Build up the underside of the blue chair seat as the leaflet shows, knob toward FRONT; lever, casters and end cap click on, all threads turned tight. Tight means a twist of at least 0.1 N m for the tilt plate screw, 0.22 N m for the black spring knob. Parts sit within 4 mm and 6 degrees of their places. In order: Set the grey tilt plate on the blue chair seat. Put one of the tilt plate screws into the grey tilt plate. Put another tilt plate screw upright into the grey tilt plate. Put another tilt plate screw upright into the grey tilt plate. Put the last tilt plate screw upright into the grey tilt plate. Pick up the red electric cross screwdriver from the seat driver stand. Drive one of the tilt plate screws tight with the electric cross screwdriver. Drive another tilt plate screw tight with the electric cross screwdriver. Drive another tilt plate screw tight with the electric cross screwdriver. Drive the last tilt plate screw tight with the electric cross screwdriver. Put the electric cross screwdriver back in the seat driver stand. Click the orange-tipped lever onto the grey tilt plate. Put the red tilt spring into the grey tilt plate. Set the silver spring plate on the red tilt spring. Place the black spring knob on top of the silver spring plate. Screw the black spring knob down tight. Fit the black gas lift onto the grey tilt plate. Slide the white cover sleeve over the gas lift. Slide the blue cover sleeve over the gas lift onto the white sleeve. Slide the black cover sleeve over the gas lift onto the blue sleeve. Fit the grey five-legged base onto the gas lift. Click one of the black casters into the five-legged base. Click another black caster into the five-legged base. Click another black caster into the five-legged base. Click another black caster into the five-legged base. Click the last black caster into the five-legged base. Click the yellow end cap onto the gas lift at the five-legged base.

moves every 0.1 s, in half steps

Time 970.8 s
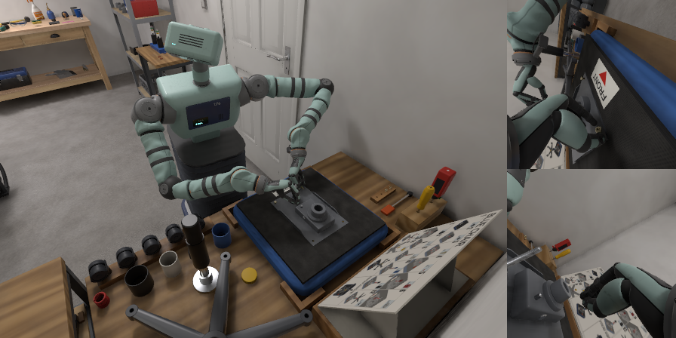C539 R530664409563570467574433497000t511535602i519539605m503541605e416668435 L542685451541586470559500581008t512475604i513446606m505463562e573621542

Lt500495500i500505500
Lt500496500i501505500
Lt500496500i501506500
Lt501498499i501504499
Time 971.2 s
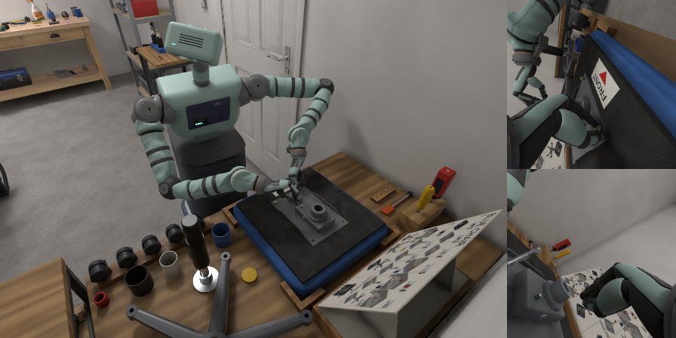C539 R530664409563570467574433497000t511535602i519540605m503541605e416668435 L542685451541586470559500581002t513471605i513451606m505463562e573621542

Lt501497499i501504498m500500498
Lm500500497
hold
Lt500497499m500500498
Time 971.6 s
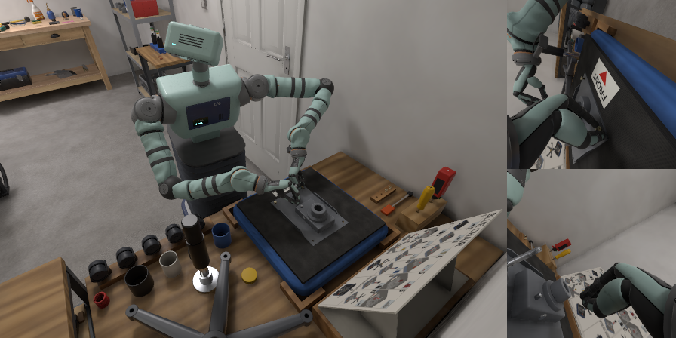C539 R530664409563570467574433497000t511535602i519540605m503541605e416668435 L542685451541586470559500581001t513471605i514452605m505463560e573621542

Ri500502501
hold
hold
hold
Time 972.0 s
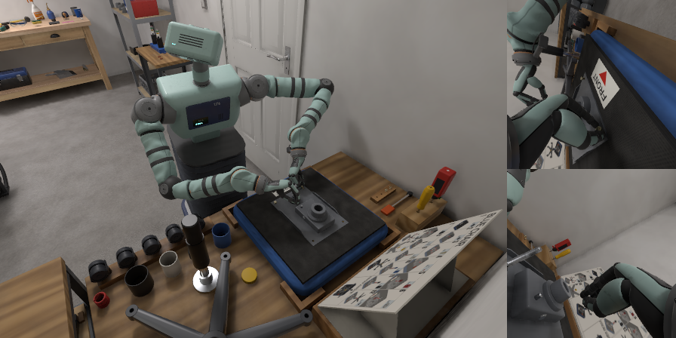C539 R530664409563570467574433497000t511536602i519542605m503541605e416668435 L542685451541586470559500581001t513471604i514452605m505463559e573621542

L496494501
Ri500499500
L497494503
L497494503
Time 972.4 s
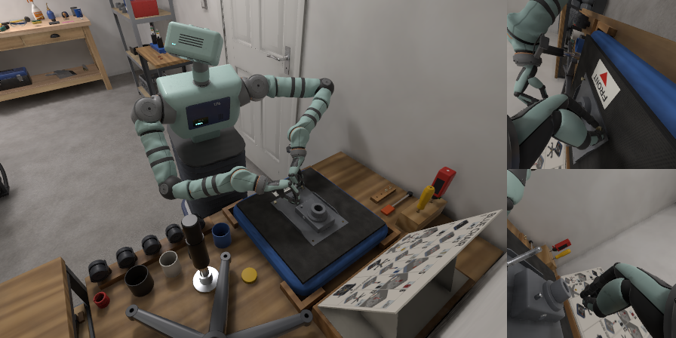C539 R530664409563570467574433497000t511536602i519542605m503541605e416668435 L541685451541586470559500581001t513471604i514452605m505463559e573621542

L497492503
L496492501
L496492501
Ri499499500 L495492503
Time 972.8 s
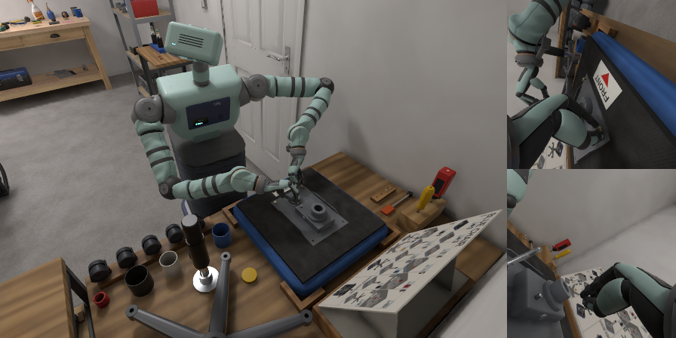C539 R530664409563570467574433497000t511536602i519542605m503541605e416668435 L541684452542586470559500581001t513471604i514452605m505463559e573620542

L497490503
L498488501
L498488501t501496499i500502499m500500499
Ri500499500 L498488501
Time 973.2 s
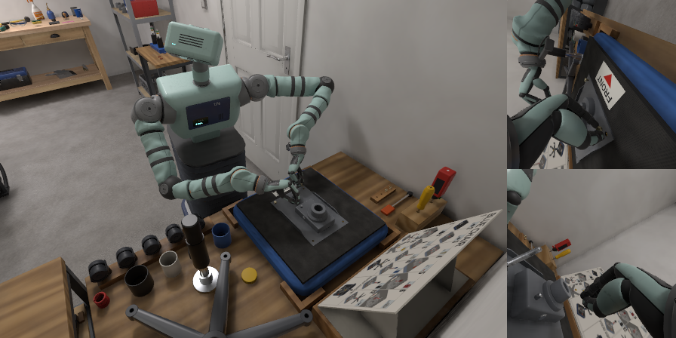C539 R530664409563570467574433497000t511536602i519541605m503541605e416668435 L541682452541586470559500581001t513471604i514452605m505463558e573619542

L498490501
hold
hold
Rt500501501 L500496500502494508500
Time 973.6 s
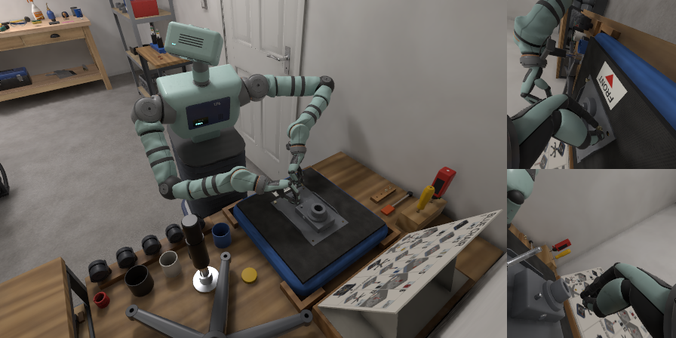C539 R530664409563570467574433497000t511536602i519541605m503541605e416668435 L541681452541586470559500581001t513471604i514451605m505463558e573618542

L502494499507490517500
Rt500501500 L503494497508486523500
L503496497510484528500
L505496497510482530500
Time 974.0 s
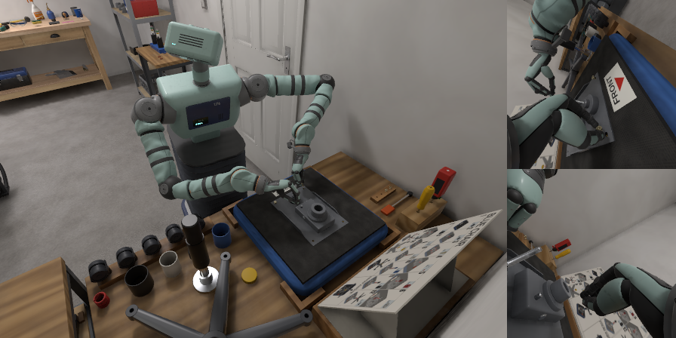C539 R530664409563570467574433497000t511536603i519542605m503542605e416668435 L542681451526594480549505587001t513471604i514451605m505463558e573616542

Ri499498499 L506496498510482530500
L504494499510482530500
L505494497510482530500
Rt500501500 L505496497510482530500
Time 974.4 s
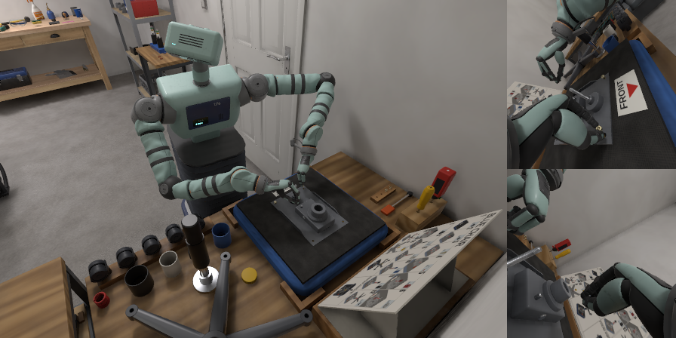C539 R530664409563570467574433497000t511536603i518541605m503542605e416668435 L543681451505599490534508594001t513471604i514451605m505463558e574614541

L506496498510482530500
L506498498510482528500
L506498498510482528500
L506498498510482530500
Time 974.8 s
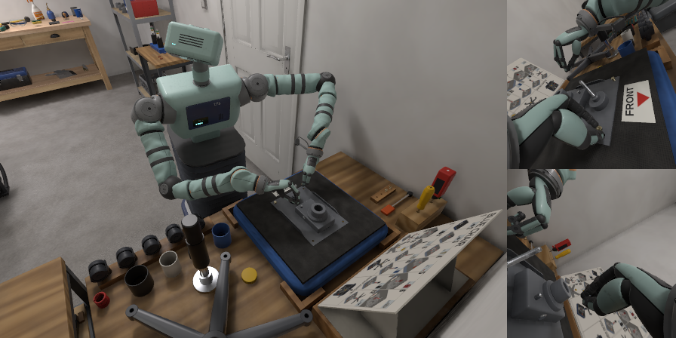C539 R530664409563570467574433497000t511536603i518542605m503542605e416668435 L544681450485599496521507598001t513471604i514451605m505463558e574614541

L506496498510482530500
L506498498512482530500
L506498498512482528500
L504498499508486521500
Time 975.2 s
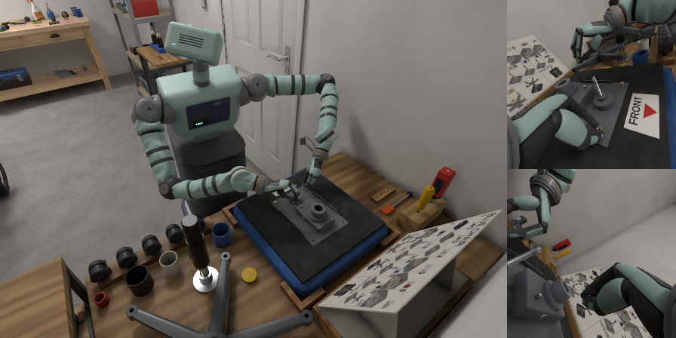C539 R530664409563571467574433497000t511536603i518542605m503542605e416668435 L545681450461592501505501600001t513471604i514451605m505463558e574615541

L500496500504492514500
L498496501502496508500
hold
hold
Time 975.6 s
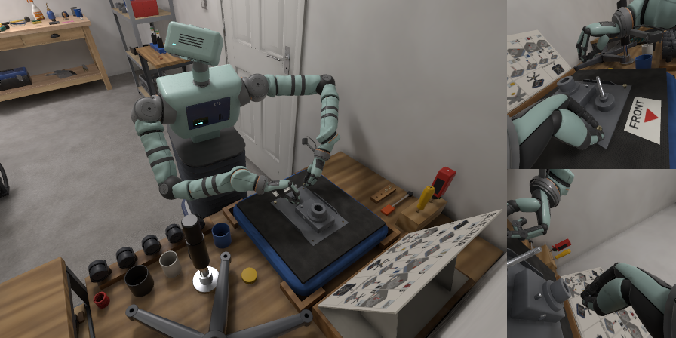C539 R530664409563570467574433497000t511536603i518542605m503542605e416668435 L545681450456590501502500600001t513471604i514451605m505463558e574616541

L498500501
L498504501
L499506502
L499504502
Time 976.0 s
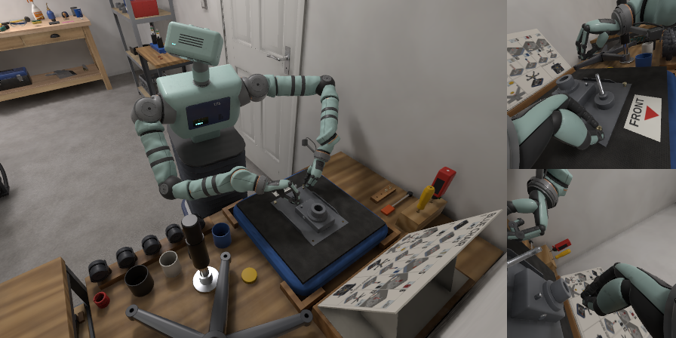C539 R530664409563571467574433497000t511536603i518542605m503542605e416668435 L545683450456590501502499600001t513471604i514451605m505463558e574617541

L498502501
hold
hold
hold
L498500501
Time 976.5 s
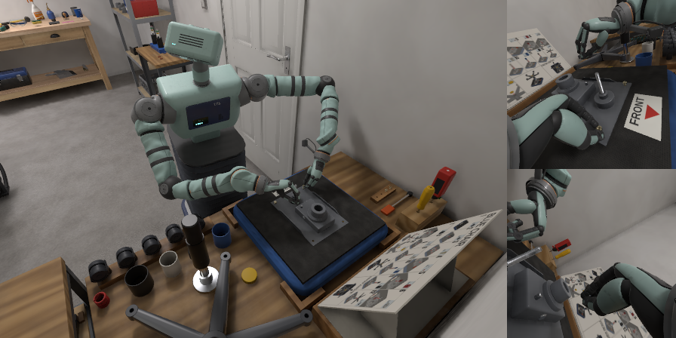C539 R530664409563570467574433497000t511536603i518542605m503542605e416668435 L545683450456590501502500600001t513471604i514451605m505463558e574618541

L498502501
hold
L496500501
L496502501
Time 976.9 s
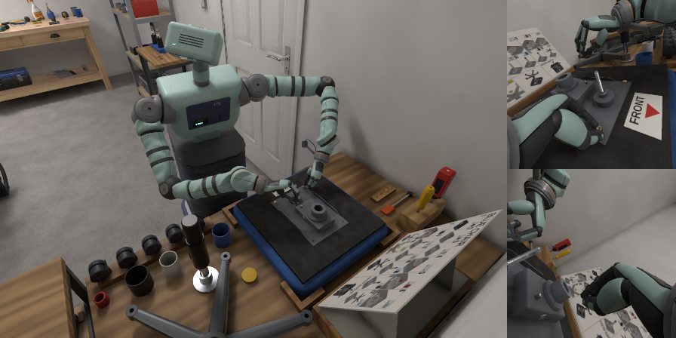C539 R530664409563570467574433497000t511536603i518542605m503542605e416668435 L545684450456590501502500600001t513471604i514451605m505463558e574618540

hold
L498500501
Ri500499500
L499498502
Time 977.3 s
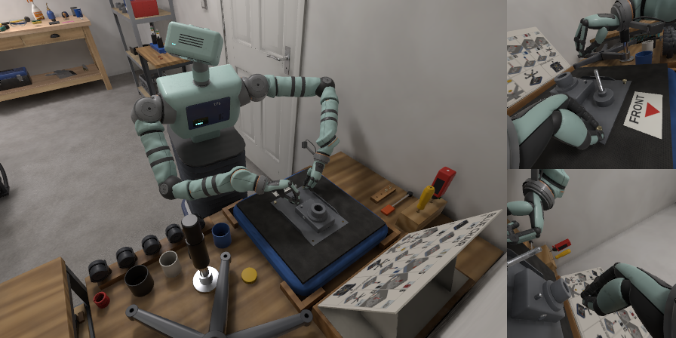C539 R530664409563570467574433497000t511536603i518542605m503542605e416668435 L545685450456590501502500600001t513471604i514452605m505463558e574619540

hold
Rt499500500i500498499
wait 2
L498498501
hold
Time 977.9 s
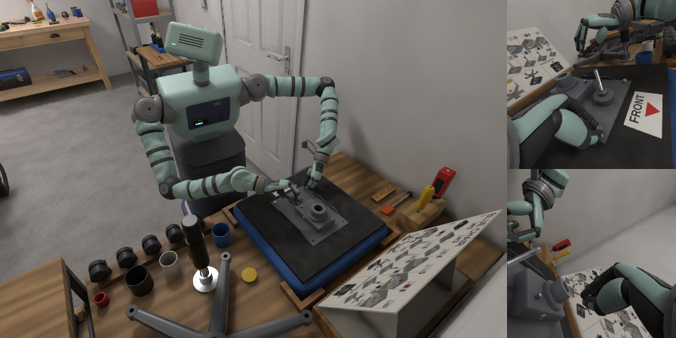C539 R530664409563570467574433497000t511536603i519542605m503542605e416668435 L545685450456590501502500600001t513470604i514451605m505463558e574619540

hold
Ri499498500 Lt500498500i500502500
Lt500499500i500501500
Lt500501500i500499500
Lt500501500
Lt500502500i500498500
Lt500503500i500497500
Lt500503500
hold
Rt499501500i500497499
hold
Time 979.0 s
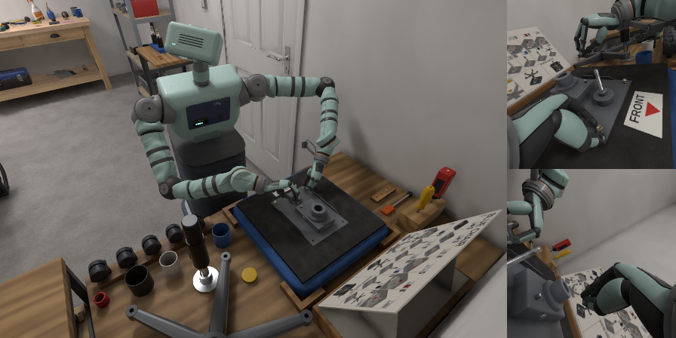C539 R530664409563570467574433497000t511536603i519541605m503542605e416668435 L545685450456590501502500600007t513474605i514448605m505463558e574619540

hold
Ri499498499
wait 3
R494488479499504502500 L498492501
R490480455500506506500 L498484501
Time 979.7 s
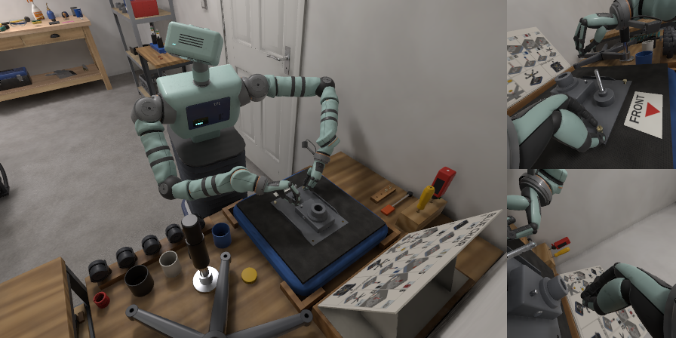C539 R530663407562571466574433496000t510536603i518541605m503542605e416668434 L546685450456590501502500600007t513475605i514448605m505463558e574619540

R487472435499508511500 L496474501i500499500m500500502
R483466422497510511500 L496468501i499499500
R482464418497510513500 L498470501i499499500e500486500
R484462417497510513500 L498478501t499501500m500500502e500488494
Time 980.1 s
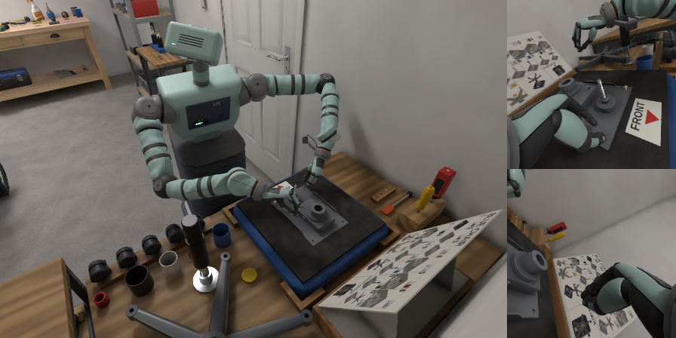C539 R527656388552576461580441492000t510536603i518541605m503542605e416657425 L546679450456590501502500600007t513475605i513447605m505463560e574615541

R484462419497510513500 L496488501i500499500
R484464419497510513500 Lm500500502
R486460417497510513500
R485464421499510513500 L499496502
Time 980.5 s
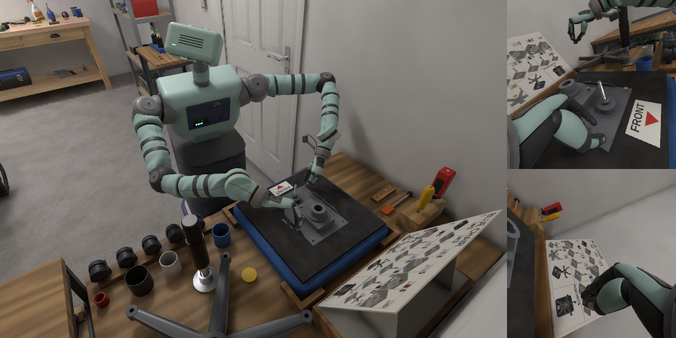C539 R524649369541580456585450487000t510536603i518541605m503542605e419643418 L545679450456590501502500600009t513475605i513446605m505463562e574614541

R486472442498508509500
R490480463498504507500
R493488483
R497494497498502501500
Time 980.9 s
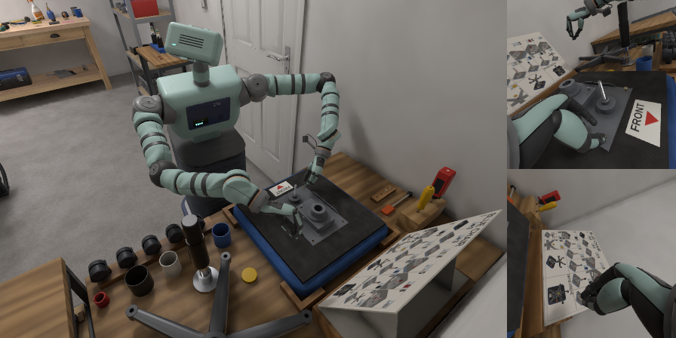C539 R522646362536582455587453484000t510536603i518541605m503542605e422635416 L546679450456590501502500600009t513475605i513446605m505463562e574614541

hold
R497496503
hold
Lt500504501i500495501m500500504
Lt500514502i500483502m499498518
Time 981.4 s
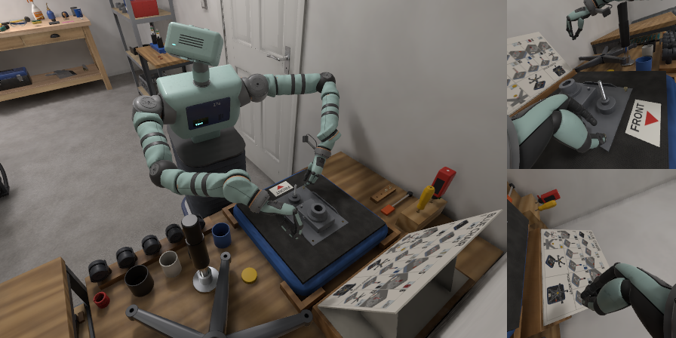C539 R522646362536581454587453484000t510536603i518541605m503542605e422635417 L545679450456590501502500600010t512476605i513445606m505463563e574614541

Lt500526501i502474501m498479536
Lt500529498i505474498m497458537
Rt500501499 Lt500522497i505482497m501457523
Li505491497m502466506
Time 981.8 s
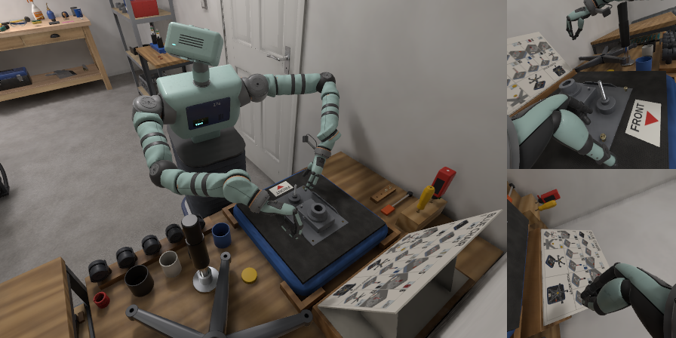C539 R522646362536581454587453484000t510536603i518541605m503542605e422635417 L545679450456590501502500600071t512506605i517416606m503428605e574614541

hold
Li502497499
L502496501t500498501i501502500m500504500
L523494502499498498500t500492501i500507500m500511500
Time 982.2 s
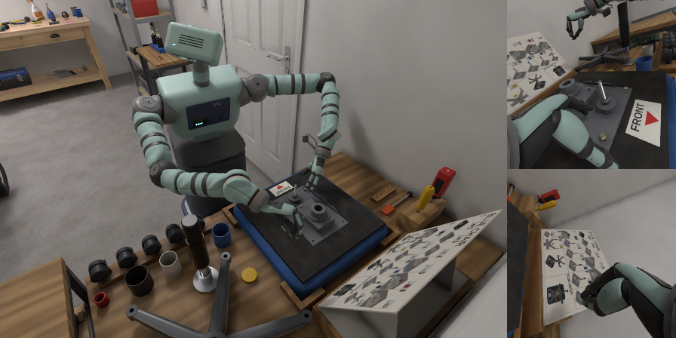C539 R522646362536581454587453484000t510536603i518541605m503542605e422635417 L546679450456590501502500600081t512510603i520414605m505413605e574614541

Rt500501500 L551492503499494496500t500486501i500510500m500513500
L575492502501492496500t500489501i500508499m500512500
L592492504500492494500t500492499i500508499m500512500
L600496508502488491500t500494499i500511500m500512500
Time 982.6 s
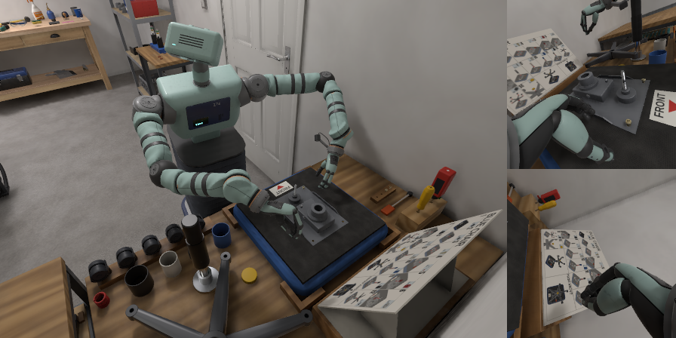C539 R522646362536581454587453484000t510536603i518541605m503542605e422635417 L562678450459591499497499600057t512496605i520426605m505429605e573614543

L601500512501486489500t500491499i500512500m500512500
L597506515501482487500t500489500i500512500m500512500
L596510518503480487500t500489500i500511500m500505500
L594516518504476484500t500489500i500505500m500505500
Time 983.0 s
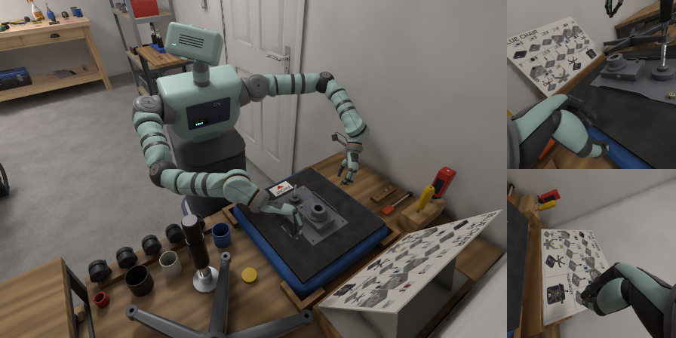C539 R522646362536581454587453484000t510536603i518541605m503542605e422635417 L585679453467594496484499599031t512485605i520441606m505442605e573615544

L593520516505472482500t500496500i500501500m500501500
L594522510507472479500i500502500m500504500e501510475
L595522506507470479500t500499500m500502500e501514466
L596522501507470479500t500498500i500501500m500501500e500524461
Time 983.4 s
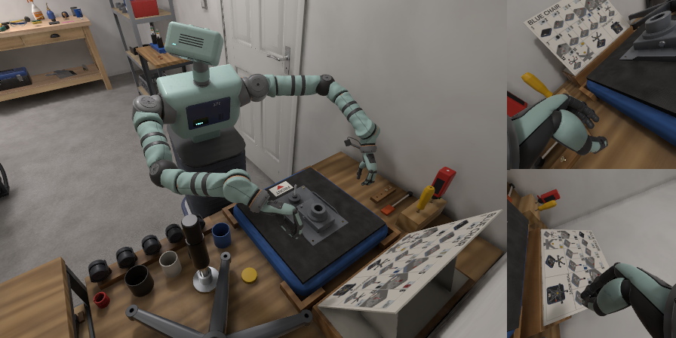C539 R522646362536581454587453484000t510536603i518541605m503542605e422635417 L604684456479598495466497594024t512481605i520444606m505445605e574617540

L593526500507470479500t500496499i500502499m500501499e498528453
L592530504507470479500t500498500i500501500m501500500
L585530508507470479500t500497500i500502500m500501500
L564526508505476482500
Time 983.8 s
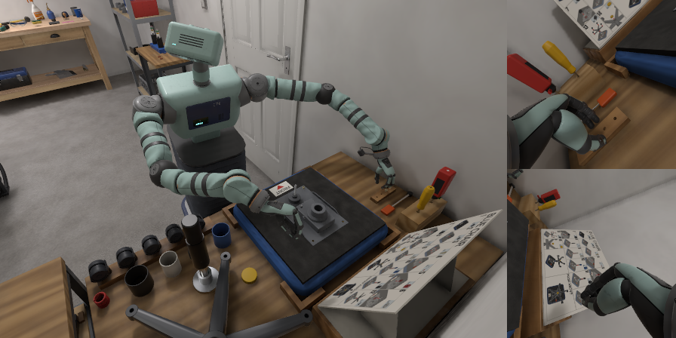C539 R522646362536581454587453484000t510536603i518541605m503542605e422635417 L628693457494600498443499582019t513478604i520446605m505446605e573623531

L539516506505486486500i501500500m500499500
L518506504502494493500i500499500
Li500499500
hold
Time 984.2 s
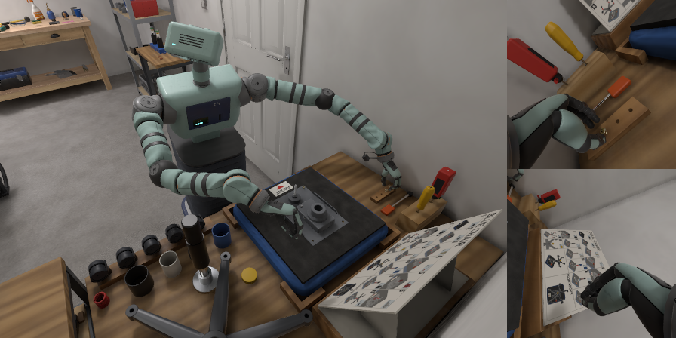C539 R522646362536581454587453484000t510536603i518541605m503542605e422635417 L634696458499600500438500578018t513476605i520446605m505445605e572626527

hold
hold
hold
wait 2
L494504502499498498500
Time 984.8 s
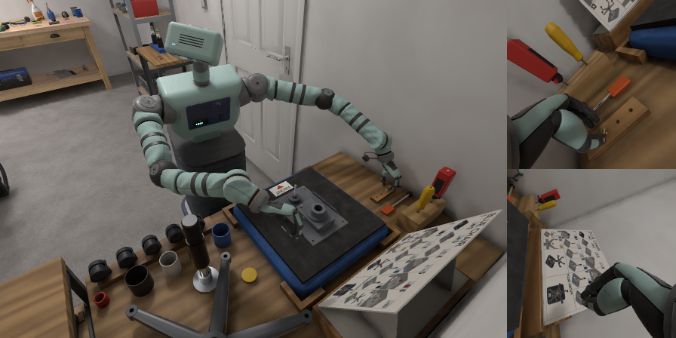C539 R522646362536581454587453484000t510536603i518541605m503542605e422635417 L634696458500600500438500578018t513476605i520446605m505445605e572626527

L494514502
L494514502
L496508501
L496502499
